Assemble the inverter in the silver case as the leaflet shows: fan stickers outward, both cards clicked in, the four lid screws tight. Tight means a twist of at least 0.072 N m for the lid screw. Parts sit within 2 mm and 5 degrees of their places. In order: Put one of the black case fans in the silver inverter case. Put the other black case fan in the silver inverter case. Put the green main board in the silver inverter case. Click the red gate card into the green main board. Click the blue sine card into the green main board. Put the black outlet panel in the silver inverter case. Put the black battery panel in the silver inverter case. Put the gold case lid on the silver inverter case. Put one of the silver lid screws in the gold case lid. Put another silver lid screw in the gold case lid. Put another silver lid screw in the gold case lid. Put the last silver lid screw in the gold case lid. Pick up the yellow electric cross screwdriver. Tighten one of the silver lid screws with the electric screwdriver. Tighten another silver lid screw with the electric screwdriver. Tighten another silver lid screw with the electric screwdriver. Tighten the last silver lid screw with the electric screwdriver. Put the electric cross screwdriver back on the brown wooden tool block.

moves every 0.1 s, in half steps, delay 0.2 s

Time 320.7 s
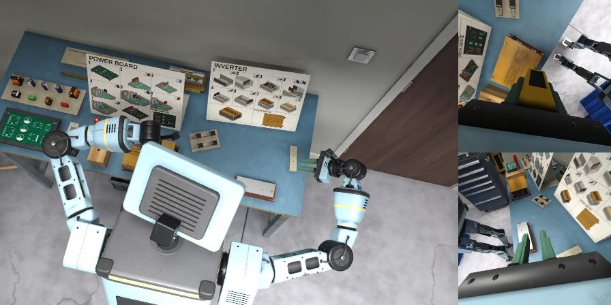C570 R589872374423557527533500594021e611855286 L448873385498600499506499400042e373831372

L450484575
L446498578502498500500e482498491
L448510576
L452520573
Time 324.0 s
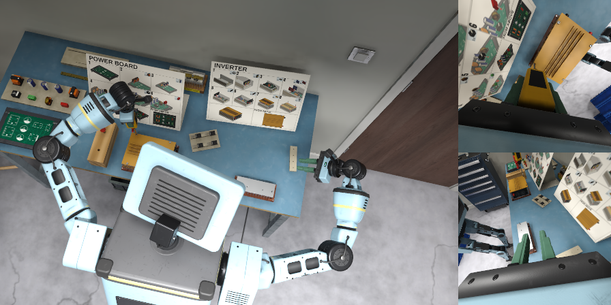C570 R589872374423557527533500594021e611855286 L423879420498600500507500400042e367836370

L500514500
hold
hold
hold
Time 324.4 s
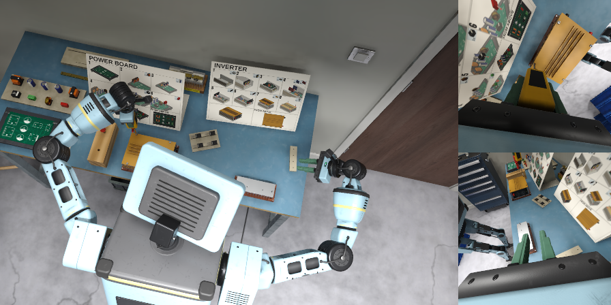C570 R589872374423557527533500594021e611855286 L423879420498600500507500400042e367836370

L500514500
hold
hold
L500514500
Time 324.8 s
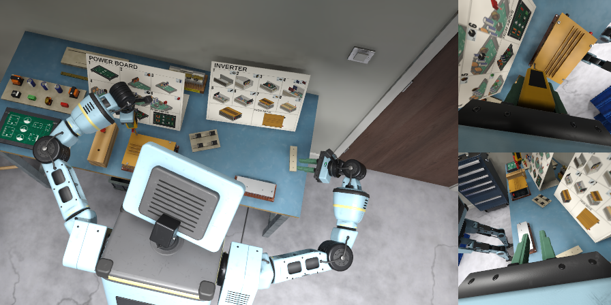C570 R589872374423557527533500594021e611855286 L423879420498600500507500400042e367836370

hold
hold
L498514500
hold
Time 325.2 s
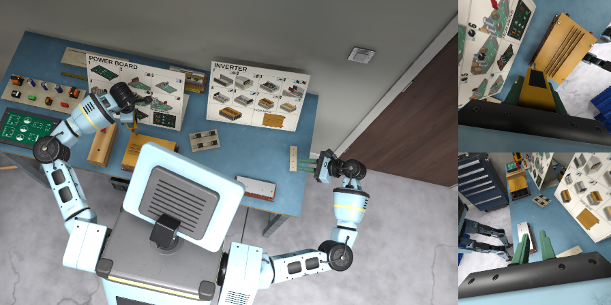C570 R589872374423557527533500594021e611855286 L423879420498600500507500400042e367836370

L500516500
hold
hold
hold
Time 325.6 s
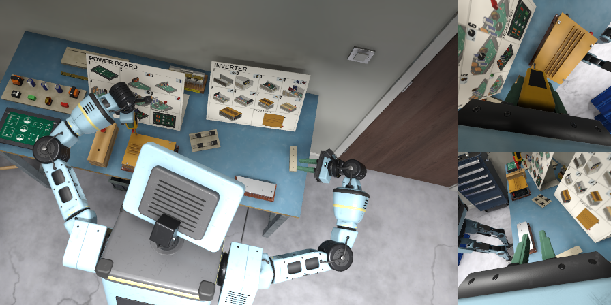C570 R589872374423557527533500594021e611855286 L423880420498600500507501400042e367836370

hold
hold
hold
L500516500
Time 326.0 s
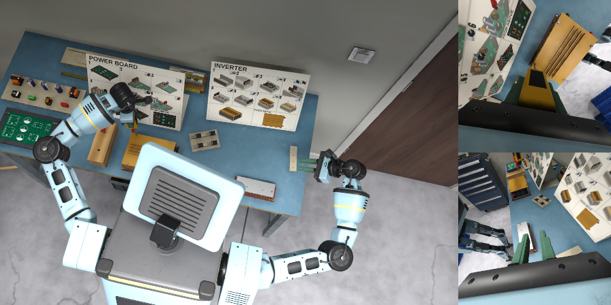C570 R589872374423557527533500594021e611855286 L423880420498600500507500400042e367836370

hold
hold
hold
hold
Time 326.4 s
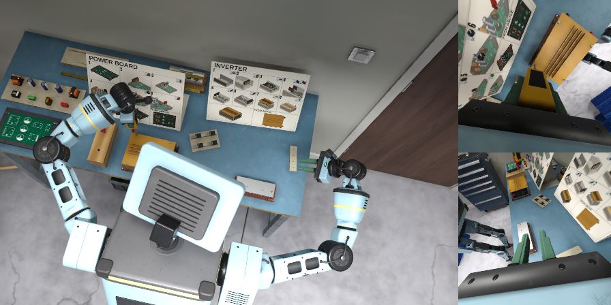C570 R589872374423557527533500594021e611855286 L423880420498600500507501400042e367837370

hold
hold
hold
hold
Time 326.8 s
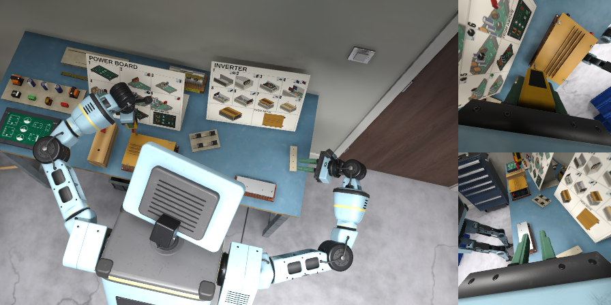C570 R589872374423557527533500594021e611855286 L423880420498600500508501400042e367837370

hold
hold
hold
hold
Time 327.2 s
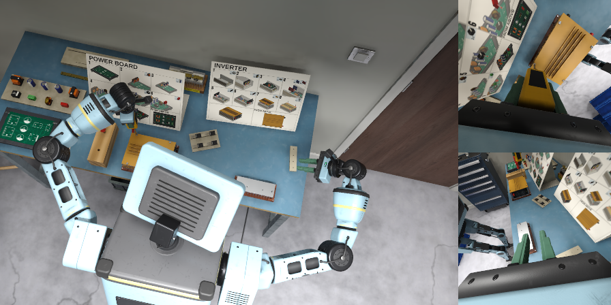C570 R589872374423557527533500594021e611855286 L423880420498600500509501400042e366837370

hold
L500506500
L500500500
L500498500498500498500
L500498500500496500500
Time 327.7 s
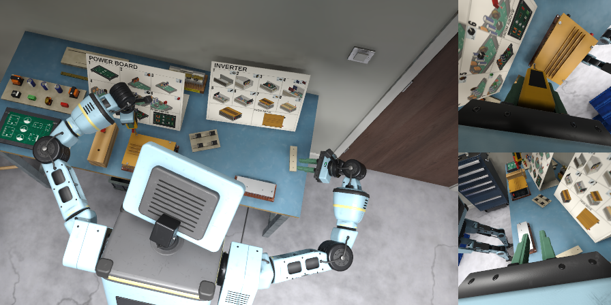C570 R589872374423557527533500594021e611855286 L423880420498600500509500400042e367837370

L500496500500492500500
L500492500500490500500
L500486500
L500484500500498500500
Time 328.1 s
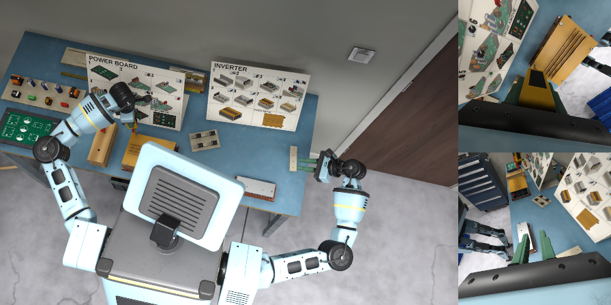C570 R589872374423557527533500594021e611855286 L423879420498600500514500401042e367836370

L500488500
hold
hold
hold
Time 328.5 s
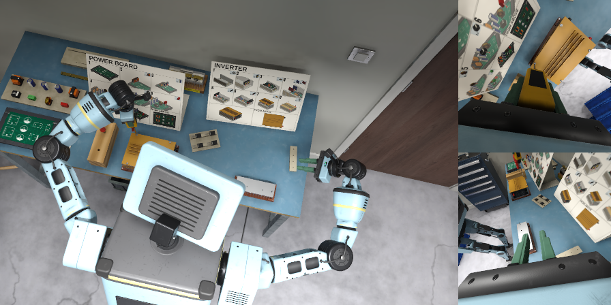C570 R589872374423557527534500594021e611855286 L423877421498600500515500401042e367836370

L491488495500514500500
L480476491500530500500
L476470488500536500500
L476472488500536500500
L476474490500536500500
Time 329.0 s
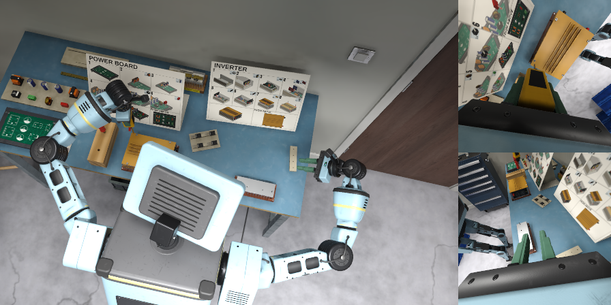C570 R589872374423557527533500594021e611855286 L419873419498600500497500400042e364834368

L476474490500536500500
L476478490498536500500e481486485
L472480489498536500500
L471486487500536500500
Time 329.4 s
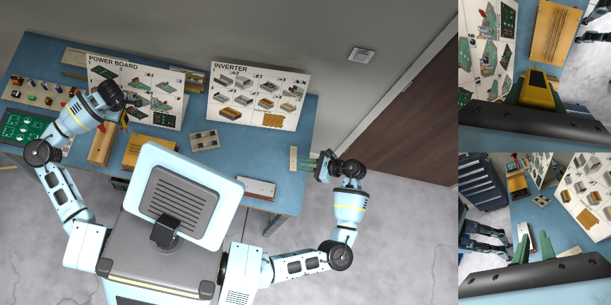C570 R589872374423557527533500594021e611855286 L414868417498600501470500405042e360832365

L471488487500536500500
L469492487500536500500
L469494487500536500500
L467498485500536500500
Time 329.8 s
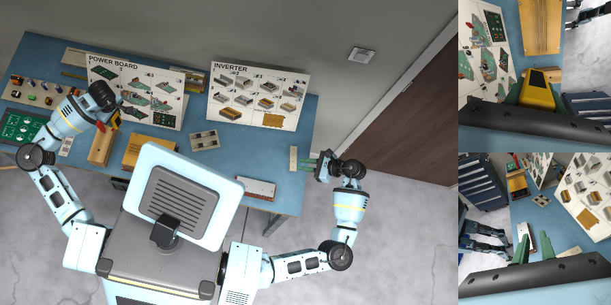C570 R589872374423557527533500594021e611855286 L407866414499600501444500417042e355832361

L467498485500536500500
L465498486500534500500
L465498486500536502500
L467498485500536502500
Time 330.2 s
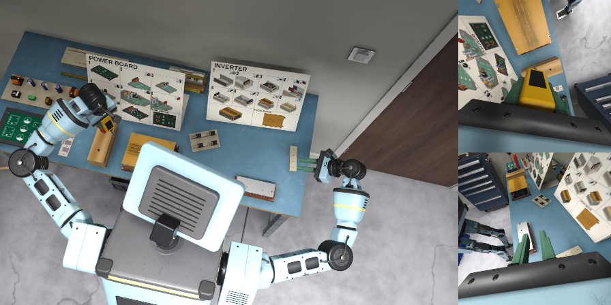C570 R589872374423557527533500594021e611855286 L400865411499600502424500435042e349834357

L467498483498536500500
L467498483498536500500
L467498485500536500500
L467498485500536500500
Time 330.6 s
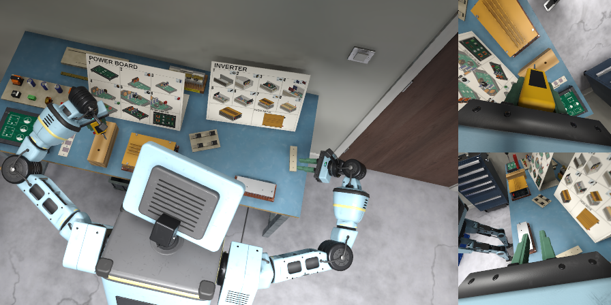C570 R589872374423557527533500594021e611855286 L393865407499600501409500458042e344835352

L467500485500534500500
L469502487500536500500
L472504489500536500500
L478512492500536500500
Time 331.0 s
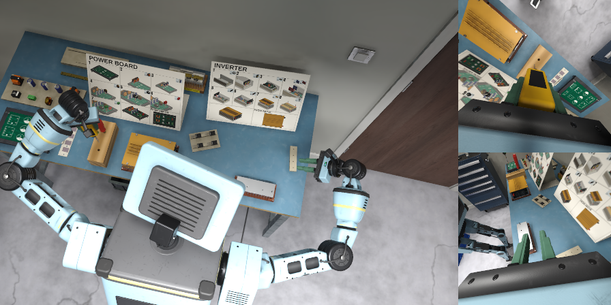C570 R589872374423557527533500594021e611855286 L385866404500600502401500488042e340836346

L489520494500536500500
L495528497500534500500
L500530498500532500500
L500518498500520500500
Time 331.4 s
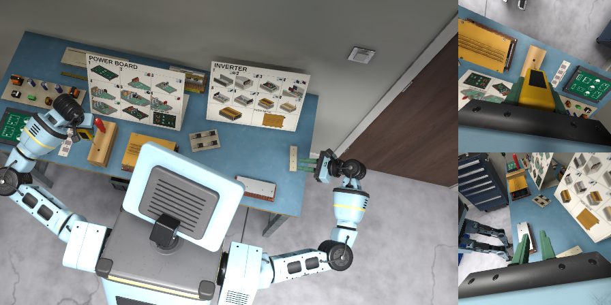C570 R589872374423557527534500594021e611855286 L382870403500600502401500512042e337838343

L500504500
hold
hold
hold
hold
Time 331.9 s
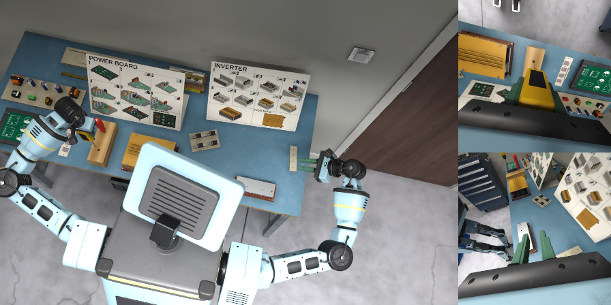C570 R589872374423557527533500594021e611855286 L382873403500600502402500521042e337839342

hold
L506514497e497496496
L507530495
L505532495
L502524498
L500522498
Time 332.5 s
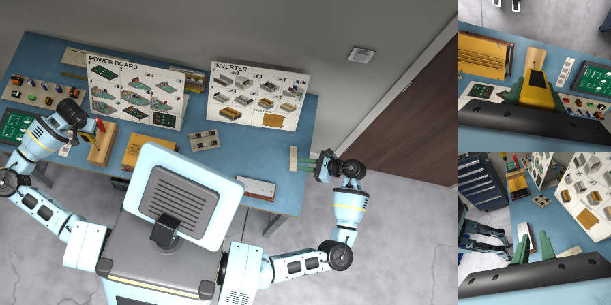C570 R589872374423557527533500594021e611855286 L383878402500600502402500521042e336840342

L500522498
L502534500
L500546500
L500552500
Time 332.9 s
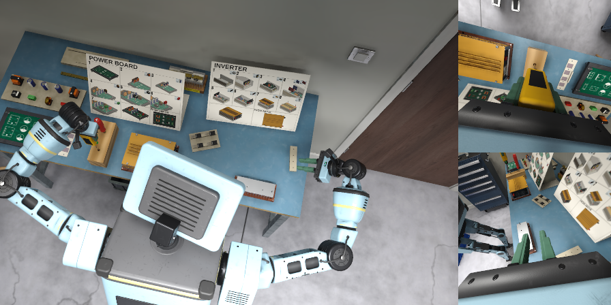C570 R589872374423557527533500594021e611855286 L383884402500600502402500521042e336841341

L500548500
L500536498
L502520498
L502508500
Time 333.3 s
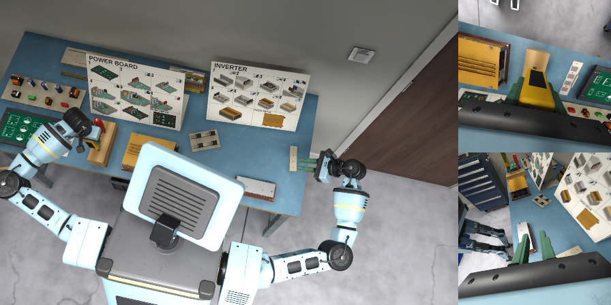C570 R589872374423557527533500594021e611855286 L383894402500600502402500521042e335844340

hold
hold
hold
L500500500500502500518
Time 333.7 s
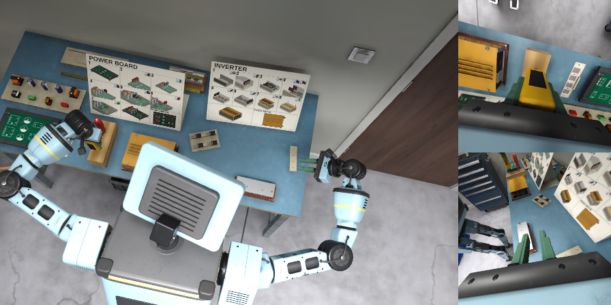C570 R589872374423557527533500594021e611855286 L383896402500600502402500521042e335844340

hold
hold
hold
L500486500
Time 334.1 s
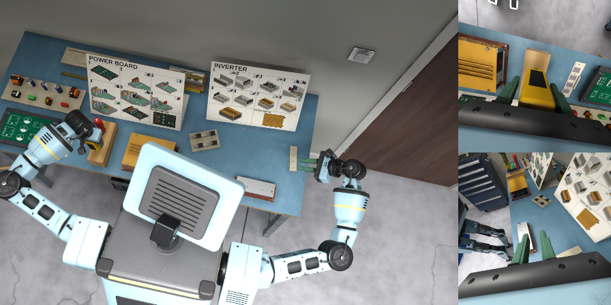C570 R589872374423557527533500594021e611855286 L383896402500600502402499522060e335844340

L500458500
L500430500
L500412500
L500410500e508472511
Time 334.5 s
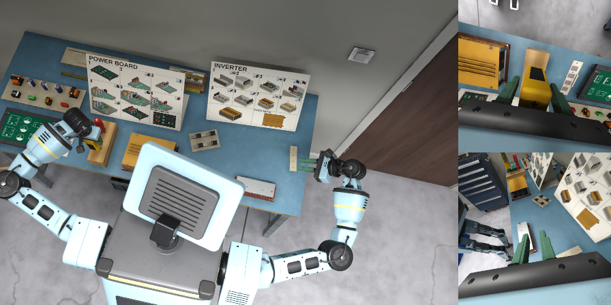C570 R589872374423557527533500594021e611855286 L383888402500600502402500522060e335842341

L500418500
L500442500
L500476500
hold
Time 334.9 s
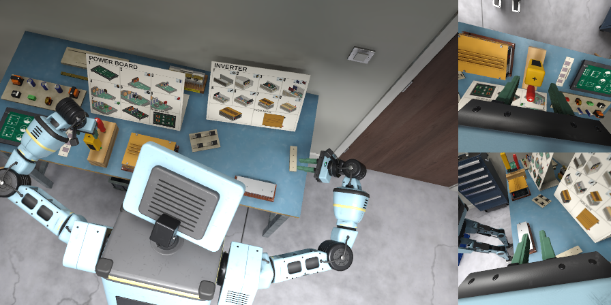C570 R589872374423557527533500594021e611855286 L383871402500600502402500522060e337838343

hold
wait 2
L495478483508500499500
L491454461517500495500
L486444440527498493500
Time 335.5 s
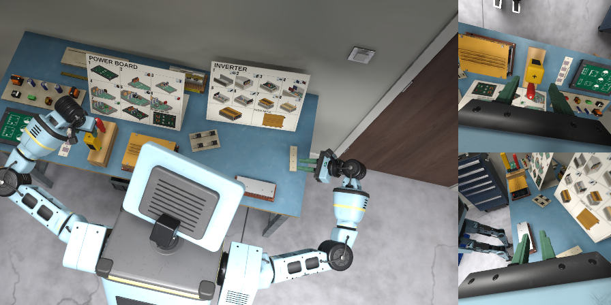C570 R589872374423557527534500594021e611855286 L383870402500600502402500522060e336837341

L484448428533500492500
L483448424535500492500
L485450425533500492500
L488460439527500493500
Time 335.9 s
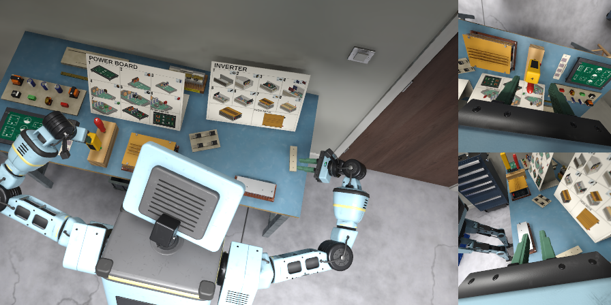C570 R589872374423557527533500594021e611855286 L380858388505597525402499521060e327839322

L490470455519500495500
L496484476510500496500
hold
hold
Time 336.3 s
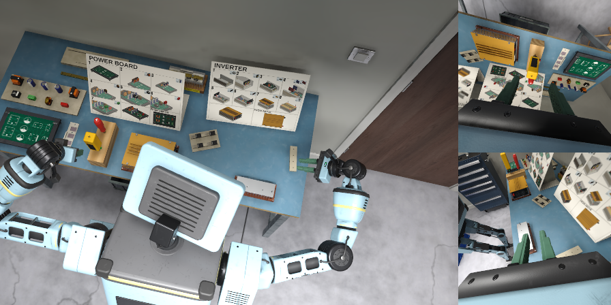C570 R589872374423557527533500594021e611855286 L378849376508590543402499521060e324842309

hold
hold
hold
hold
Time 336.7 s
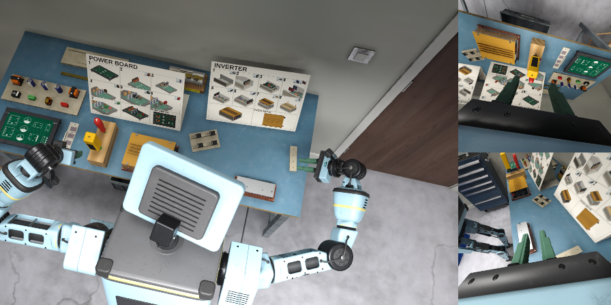C570 R589872374423557527533500594021e611855286 L378849376509590543402500521060e324842309

hold
hold
hold
hold
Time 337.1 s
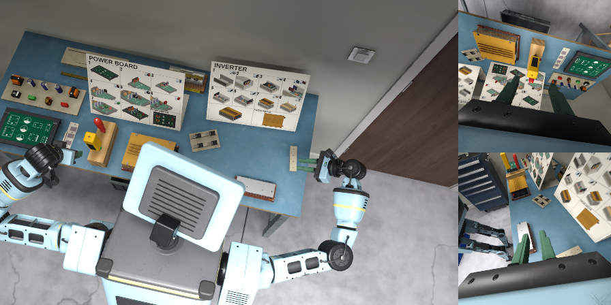C570 R589872374423557527533500594021e611855286 L378849376509590543402500521060e324842309

hold
hold
hold
hold
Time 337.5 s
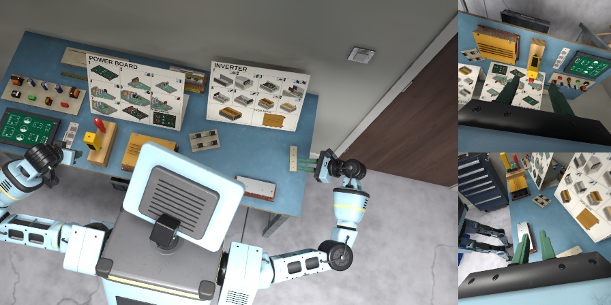C570 R589872374423557527533500594021e611855286 L378849376509590543402500521060e324842309

done
